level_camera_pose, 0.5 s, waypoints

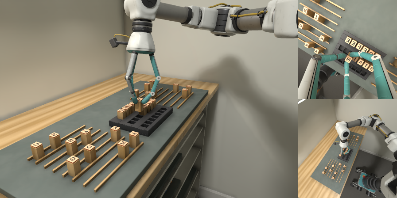R -37 241 610, -8 98 -18, 48 19 86, 18, tips 0 -13 198, 14 6 199, -16 7 199. Base. Camera 339, 0 36 93, 100 1 0
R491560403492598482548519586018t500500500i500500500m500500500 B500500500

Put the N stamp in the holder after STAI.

R491567402492598482548519585003i495499499m505499498
